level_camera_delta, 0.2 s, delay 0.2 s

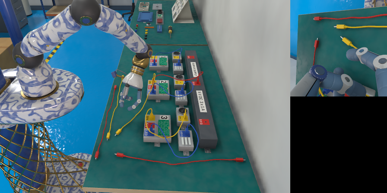R -100 661 801, -35 77 -53, 42 64 65, 33, tips 0 28 102, 20 11 146, -20 12 146. Base. Camera 780, -1 61 80, 100 2 0

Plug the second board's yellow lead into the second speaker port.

R495566491501500499501t500500500i500501500m499500500 B500500500
